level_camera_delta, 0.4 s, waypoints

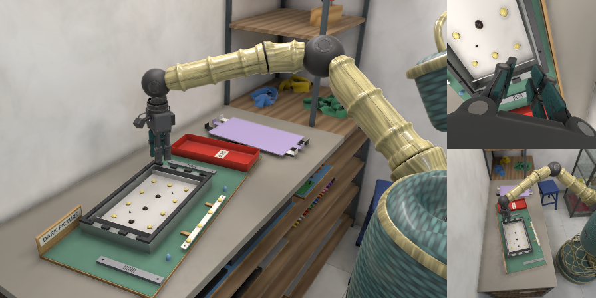R -192 632 1195, -1 100 0, -47 0 88, 30. Camera 741, 1 46 89, 100 -1 0

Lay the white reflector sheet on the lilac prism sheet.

R467499362499551500500
